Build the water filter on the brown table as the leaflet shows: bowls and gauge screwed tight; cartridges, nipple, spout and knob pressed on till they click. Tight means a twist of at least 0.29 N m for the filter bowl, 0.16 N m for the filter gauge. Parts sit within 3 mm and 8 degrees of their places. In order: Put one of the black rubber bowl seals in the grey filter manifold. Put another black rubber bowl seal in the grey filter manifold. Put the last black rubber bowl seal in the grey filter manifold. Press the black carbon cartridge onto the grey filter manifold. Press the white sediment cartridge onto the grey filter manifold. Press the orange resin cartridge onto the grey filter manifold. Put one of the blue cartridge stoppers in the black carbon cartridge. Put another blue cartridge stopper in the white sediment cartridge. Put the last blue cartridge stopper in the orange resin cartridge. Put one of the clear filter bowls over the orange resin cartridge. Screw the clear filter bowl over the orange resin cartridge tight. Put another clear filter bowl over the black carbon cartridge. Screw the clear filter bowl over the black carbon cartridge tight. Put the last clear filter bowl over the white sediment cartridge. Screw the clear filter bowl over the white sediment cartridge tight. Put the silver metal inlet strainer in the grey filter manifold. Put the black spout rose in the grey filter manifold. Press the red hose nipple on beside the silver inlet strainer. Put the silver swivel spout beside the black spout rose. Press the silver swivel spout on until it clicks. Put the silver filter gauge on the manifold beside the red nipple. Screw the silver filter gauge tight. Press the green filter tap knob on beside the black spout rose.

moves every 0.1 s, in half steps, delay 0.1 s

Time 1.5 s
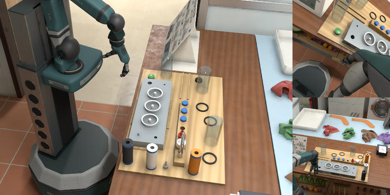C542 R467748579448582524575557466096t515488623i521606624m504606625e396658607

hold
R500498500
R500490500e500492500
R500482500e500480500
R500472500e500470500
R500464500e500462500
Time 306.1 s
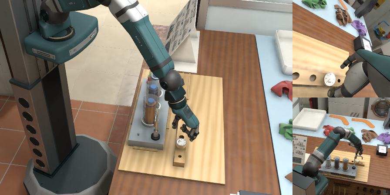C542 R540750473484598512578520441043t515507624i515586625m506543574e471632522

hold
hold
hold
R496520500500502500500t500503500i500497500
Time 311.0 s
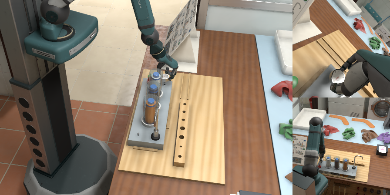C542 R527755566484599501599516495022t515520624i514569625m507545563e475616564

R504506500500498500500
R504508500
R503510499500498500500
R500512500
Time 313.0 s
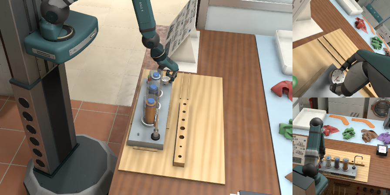C542 R528759566484599500599516496024t516518624i515569625m507545562e478619564

R500506500t501513498i502486496
R502506501t502516498i502485496
Rt502519497i502482495
Rt503522495i503480494
Rt503526494i503478493
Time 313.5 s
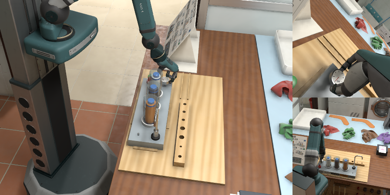C542 R528760566484599500599516496024t515517624i515567625m507546562e478620564

R499502502t503529492i504476491
Rt504530492i504475491
R502502501
R503500499t504529492
R500498500
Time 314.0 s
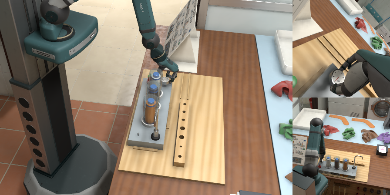C542 R528759566484599500599516496023t515518624i517567625m507546562e478620564

R499502502
R499504502
R499504502
R499506502
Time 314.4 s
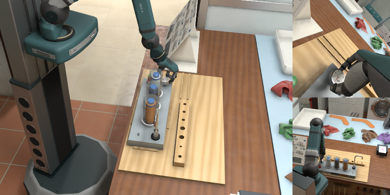C542 R528759566484599500599516496023t515519624i517567625m507546562e478620564

R500506500
R499504502
R496502502
hold
R500500504
R499500506
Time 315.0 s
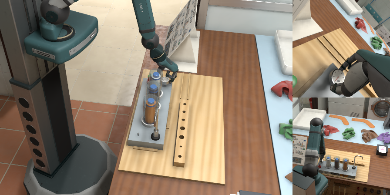C542 R528759566484599500599516496023t515519624i517568625m507546562e478620564

Rt505528493i502473490
R500498504
R501500503
R500502500
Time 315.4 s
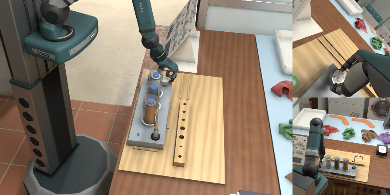C542 R528759566484599500599516496023t514519624i515567625m507546562e478620564

R500504500
R500506500
R500508500
R500508500
R500508500
R498508499
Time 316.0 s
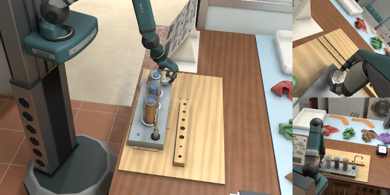C542 R528760566484599500599516496023t515518624i515567625m507546562e478620564

R498506499
R500504500
R502502501
R503502502
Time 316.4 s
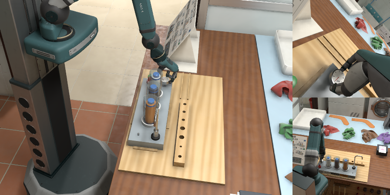C542 R528759566484599500599516496023t516518624i515567625m507546562e478620564

R503502499
R503500499t504529492i505475491
R501500498
R501502498
R500504500
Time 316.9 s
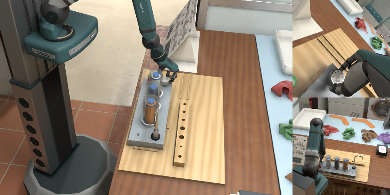C542 R528759565484599500599516496023t516518624i518567625m507546562e478620564

R500506500
hold
R503504502
R502502501
hold
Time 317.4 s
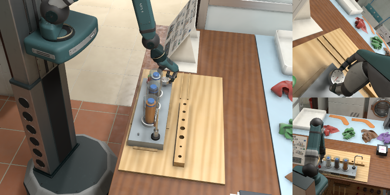C542 R528759565484599500599516496024t516517624i518566625m507546562e478620564

hold
R500500500
hold
R499502502
R499504502
R500506500
Rt504530492i501475490
R499506502
